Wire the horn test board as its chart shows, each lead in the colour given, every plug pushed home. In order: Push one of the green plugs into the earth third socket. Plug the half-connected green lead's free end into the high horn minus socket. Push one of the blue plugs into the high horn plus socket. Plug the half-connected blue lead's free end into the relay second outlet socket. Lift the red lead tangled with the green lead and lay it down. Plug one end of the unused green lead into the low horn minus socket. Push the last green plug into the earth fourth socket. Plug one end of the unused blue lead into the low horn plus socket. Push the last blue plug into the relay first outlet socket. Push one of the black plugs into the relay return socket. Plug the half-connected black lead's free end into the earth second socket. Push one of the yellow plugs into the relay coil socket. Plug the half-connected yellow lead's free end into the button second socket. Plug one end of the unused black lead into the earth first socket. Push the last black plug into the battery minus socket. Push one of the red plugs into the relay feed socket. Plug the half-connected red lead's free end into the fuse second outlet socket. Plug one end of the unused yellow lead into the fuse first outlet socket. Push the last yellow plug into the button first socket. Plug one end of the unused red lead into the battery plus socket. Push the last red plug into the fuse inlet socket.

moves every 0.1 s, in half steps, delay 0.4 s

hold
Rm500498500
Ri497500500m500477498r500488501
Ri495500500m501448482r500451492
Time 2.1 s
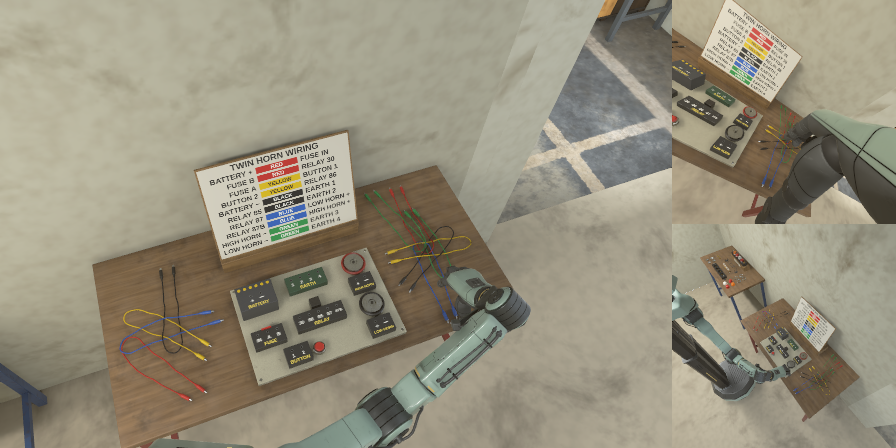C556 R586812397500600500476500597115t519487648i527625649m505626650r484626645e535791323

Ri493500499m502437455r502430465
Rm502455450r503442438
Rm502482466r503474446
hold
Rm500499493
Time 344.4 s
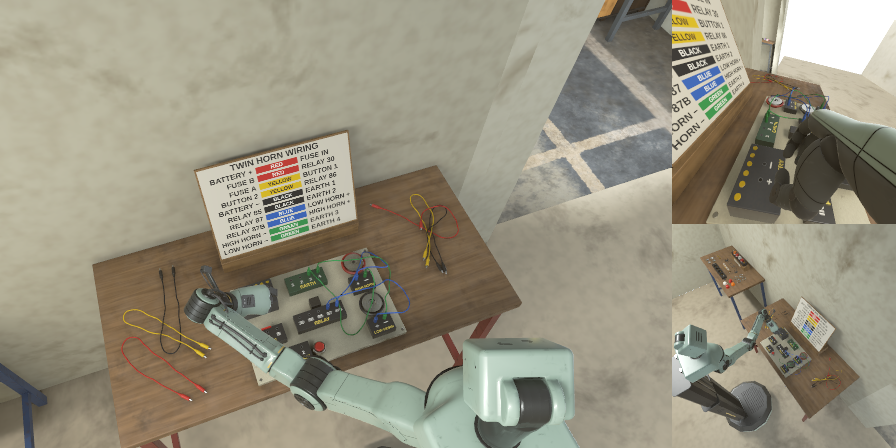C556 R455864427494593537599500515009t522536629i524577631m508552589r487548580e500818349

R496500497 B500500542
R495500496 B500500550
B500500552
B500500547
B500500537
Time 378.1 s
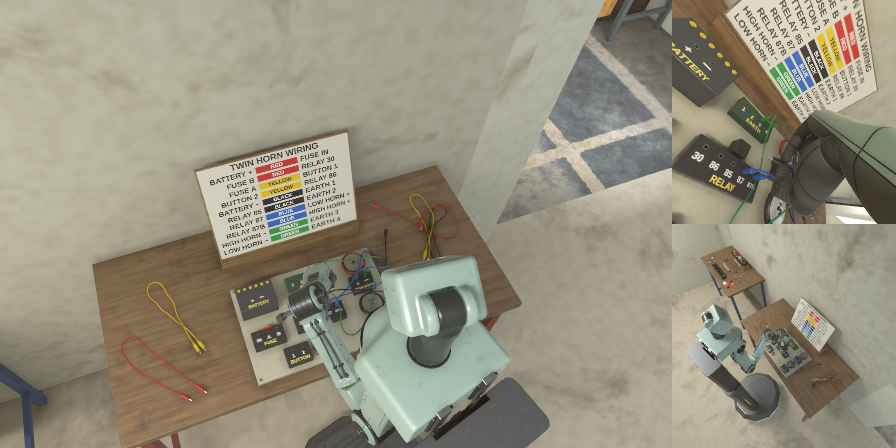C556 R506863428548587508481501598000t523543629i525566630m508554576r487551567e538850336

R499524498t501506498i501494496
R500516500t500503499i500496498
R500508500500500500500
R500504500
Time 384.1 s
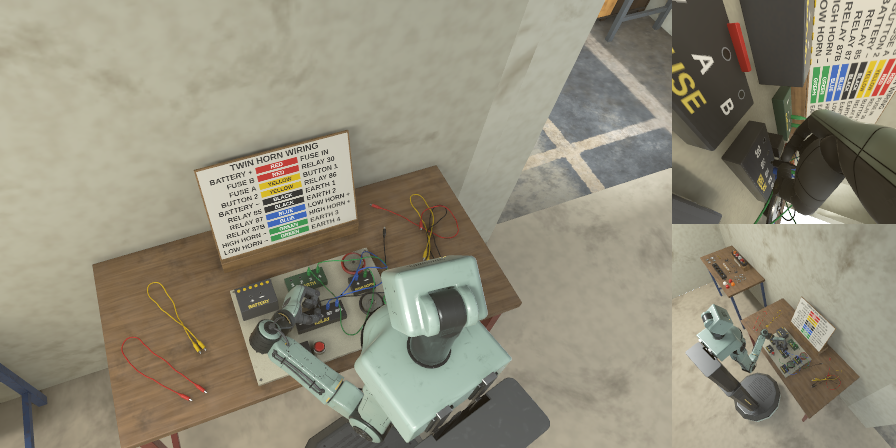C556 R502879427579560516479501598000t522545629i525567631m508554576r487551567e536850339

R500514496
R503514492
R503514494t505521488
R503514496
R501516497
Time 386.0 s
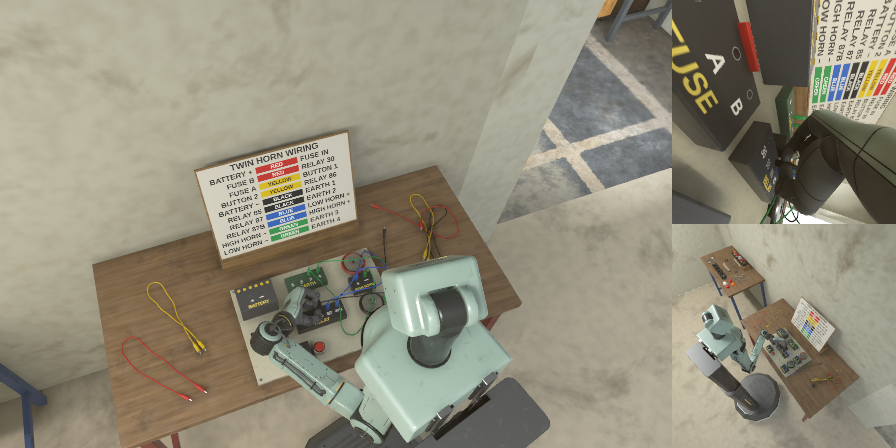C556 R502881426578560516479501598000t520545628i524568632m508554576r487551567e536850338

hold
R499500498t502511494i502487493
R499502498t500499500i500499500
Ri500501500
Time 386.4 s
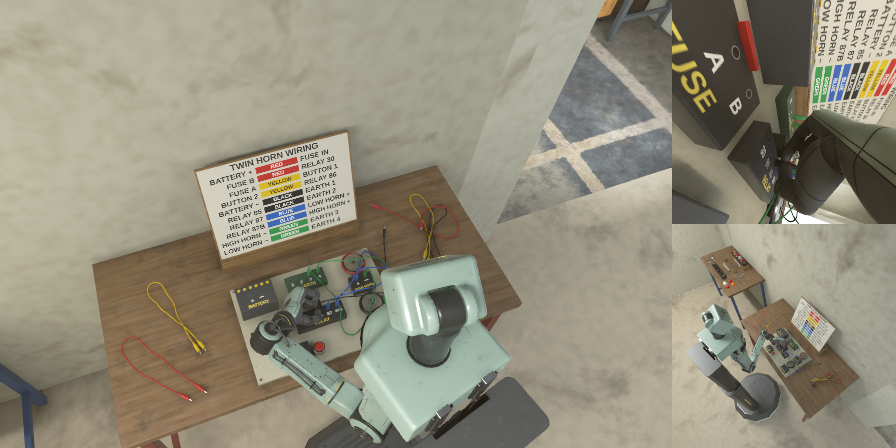C556 R502881426579560516479501598000t521545628i524568632m508554576r487551567e536850338

hold
Rt500499500i500501500
Ri500501500
R497498499t501494500i500506500m500500501r500500501
R493494499t501492500i499510499m500499506r500498506
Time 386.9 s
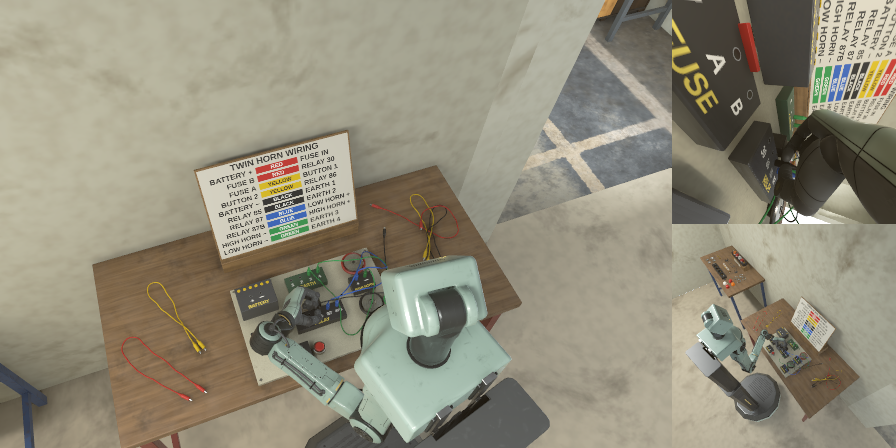C556 R502881426579560516479501598000t520544629i524569632m508554576r487551567e536850338

R487480498500500504500t501494500i499509498m500498509r500497508
R482464496498500510500t501498500i499503499m500498509r500497508
R478450496498500513500i500499500m500500507r500499506
R478444496497502515500i500498500r500500504
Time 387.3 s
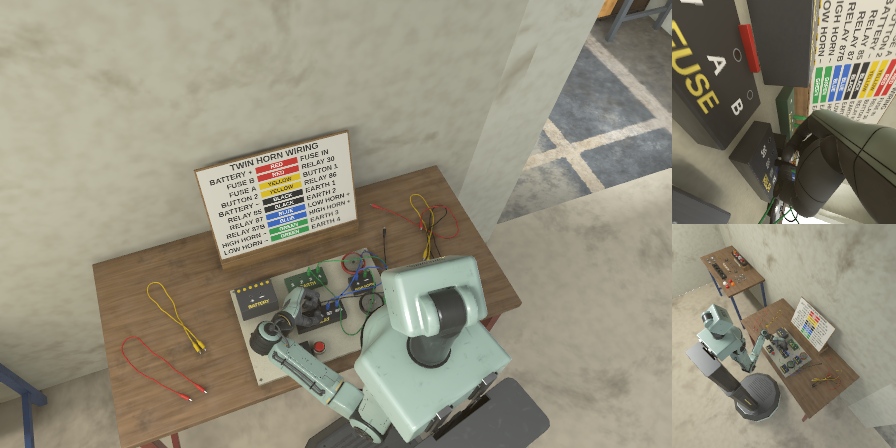C556 R501881426578560516479501598006t521539629i524575632m508554578r487551569e536850339

R485454497496502513500i500498500m500501503
R490468498498500510500
R496484500r500500501
hold
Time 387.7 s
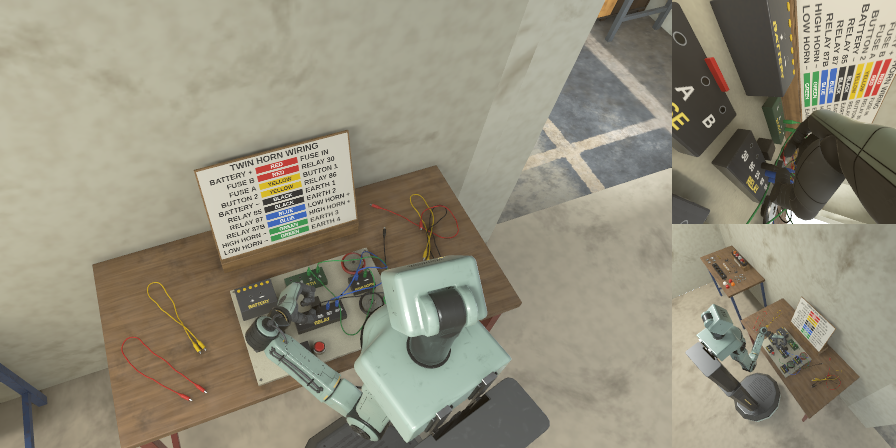C556 R497871425572567515479501598009t522537628i523577631m508552588r487548578e533850340

hold
hold
R505488504499504503500
R510476511498508505500
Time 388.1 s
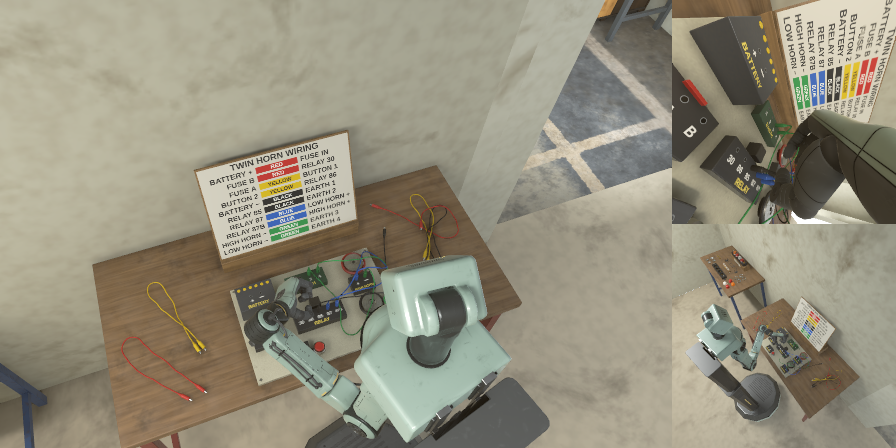C556 R495867425569571515479501598008t522537628i523576631m508553589r487548580e532850341

R517460520498516510500
R527450531498522514500
R538452543499530521500
R548460554499538525500
R555476562501544529500
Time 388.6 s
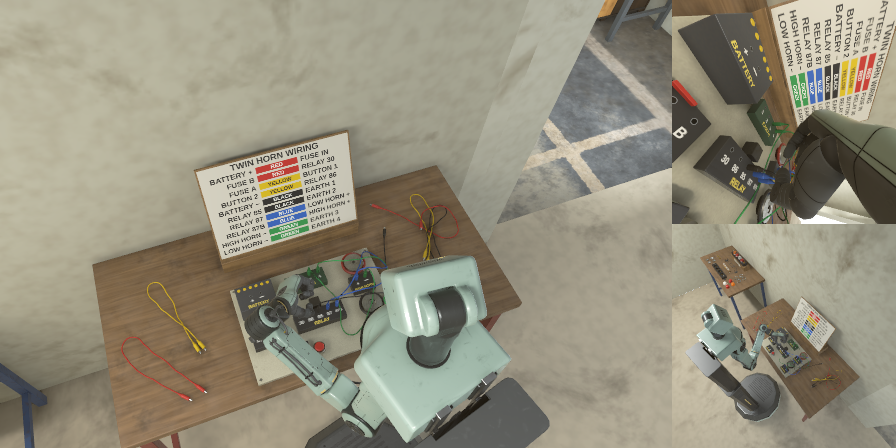C556 R497863426568573511483501599008t522537628i523576631m508553589r487548580e529850344

R558490564504546529500
R558498564508548529500
R560500564513548529500
R560500564515548528500
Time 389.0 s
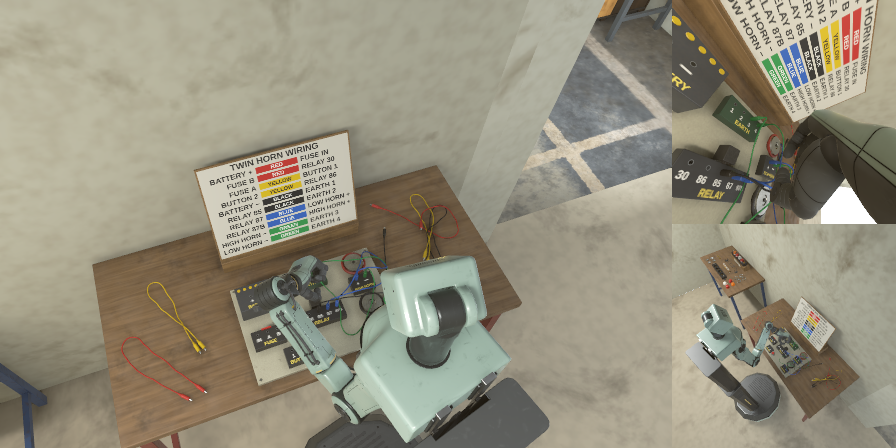C556 R505854436555584495508501600008t522537628i523576631m508553589r487548580e523848355

R560500564518548527500
R558502564522548525500
R558502564524546524500
R558500564525546523500
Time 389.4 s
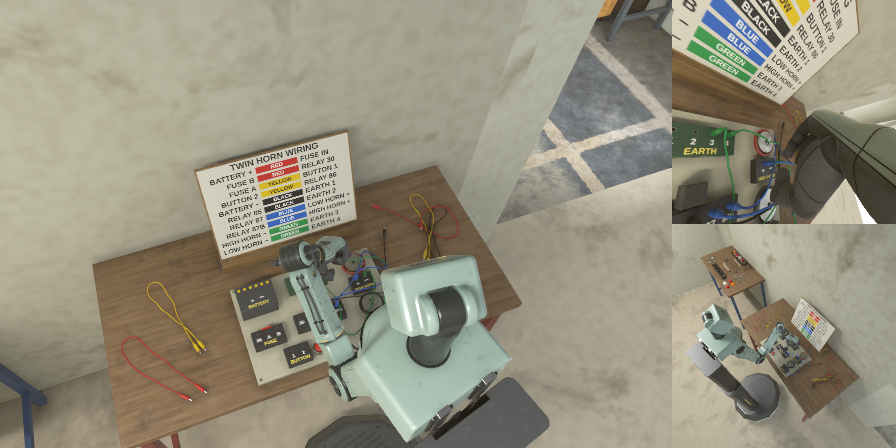C556 R517854449530594484543502590008t522537628i523576631m508553589r487548580e523845367

R557500563526548520500
R555502564529548517500
R555504564530548514500
R554510560531546511500
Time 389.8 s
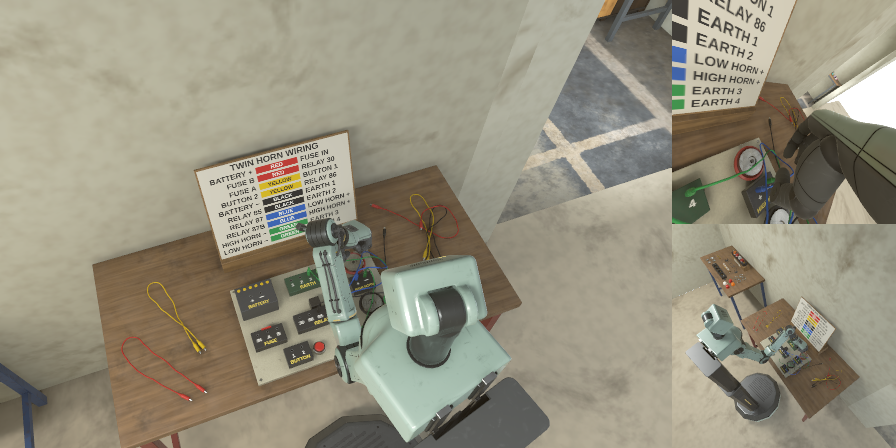C556 R529855464506600492572501569008t522537628i523576631m508553589r487548580e527843375

R550520557531544508500
R546540553528540506500
R538560548526536502500
R534580543523532501500
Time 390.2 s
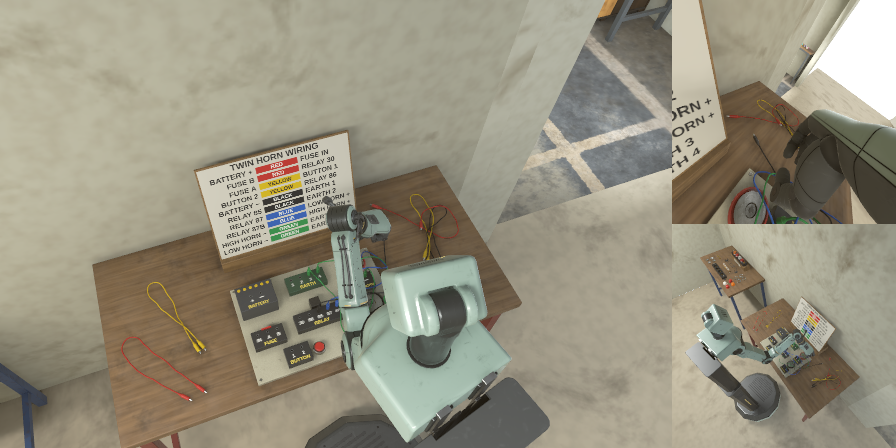C556 R541855479493599513592501539008t522537628i523576631m508553589r487548580e531840382

R530592536521528501500
R525590530519524497500
R519580524514518497500
R510564515511512499500
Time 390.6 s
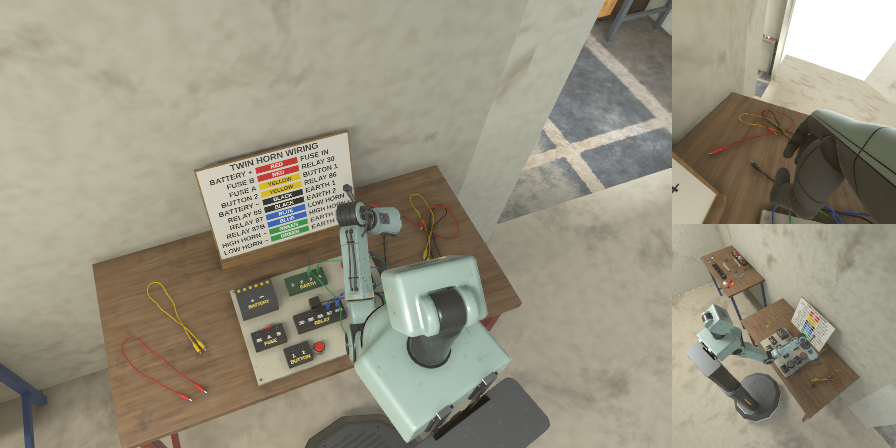C556 R551865491496594534599501510008t522537628i523576631m508553589r487548580e532839384

R504548507506506499500
R499530503
R498516501
hold
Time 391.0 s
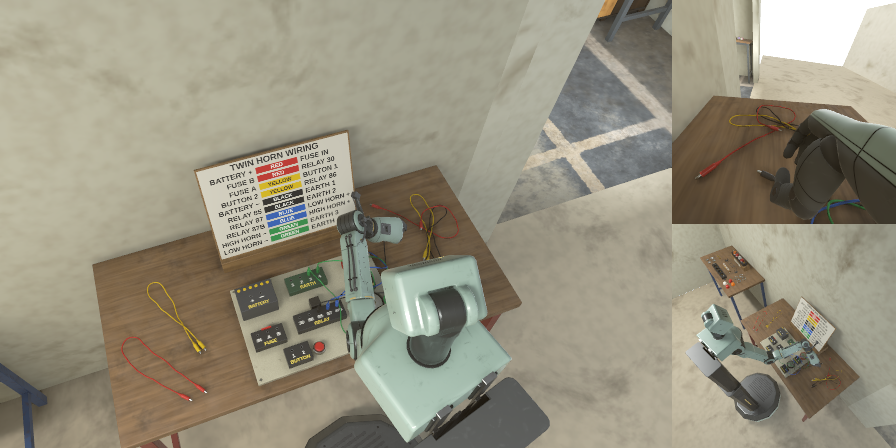C556 R557883498502589545600501493008t522537628i523576631m508553589r487548580e533838385

hold
hold
R498506501500502500500
R498512505
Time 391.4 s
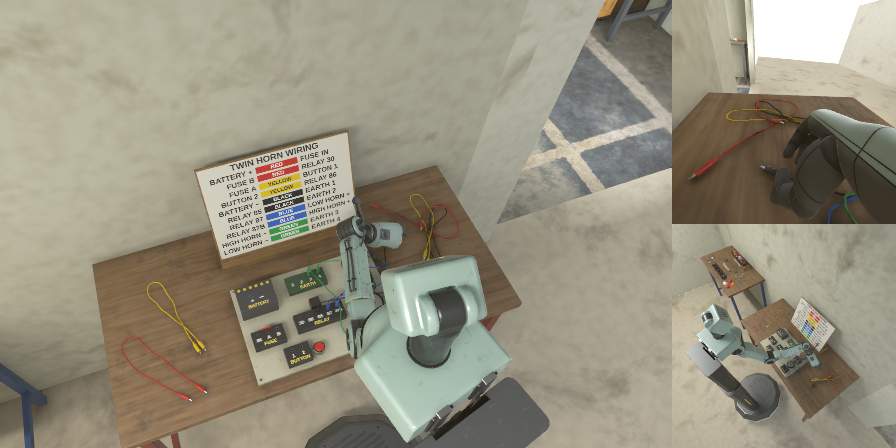C556 R557888499503588547600500492008t522537628i523576631m508553589r487548580e533838386

R498516510500504500500
R498522510
R499522507500502500500
R500520504
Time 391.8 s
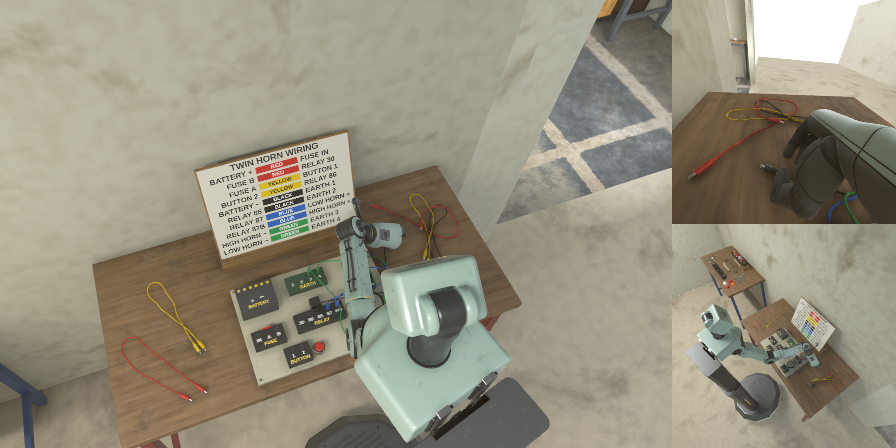C556 R557889500504588547600500491008t522537628i523576631m508553589r487548580e532838387

R499516503
R500510500
hold
hold
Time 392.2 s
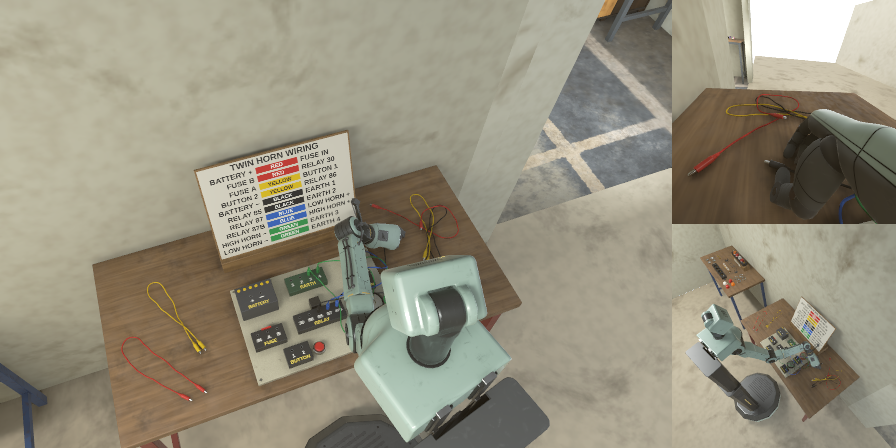C556 R557894502505588547599500489008t522537628i523576631m508553589r487548580e532836389

Rt500502500i500496500
Rt500503500i501495500
Ri501495500
Rt500503500i501495500
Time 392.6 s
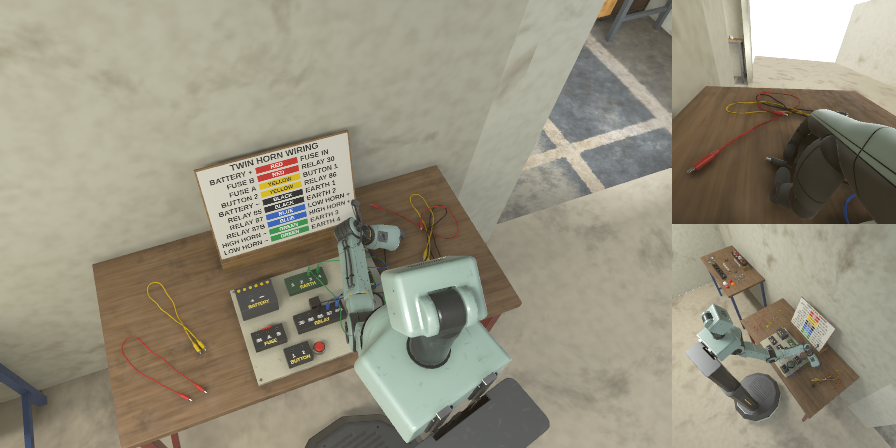C556 R557895502505588547599500489008t522537628i523576631m508553589r487548580e532836390

R500504500i500495500
Rt499502500i500495500
Rt499503501i500495500
Rt500500501i500499500
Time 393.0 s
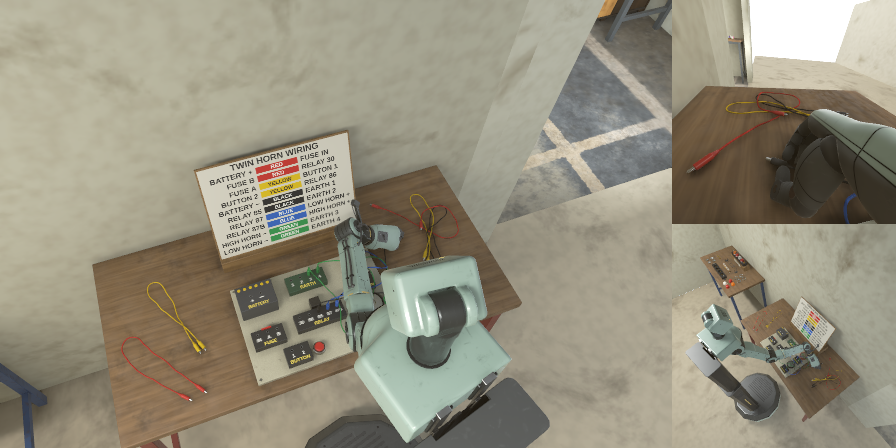C556 R557895502505588547599500489003t523540628i525570631m508553589r487548580e532836390

Rt500501500i500499499r500500499
Rt500503498i501497497m500500497r500501497
Rt500505498i501495497m500500496r500500496
Rt500504498r500500496
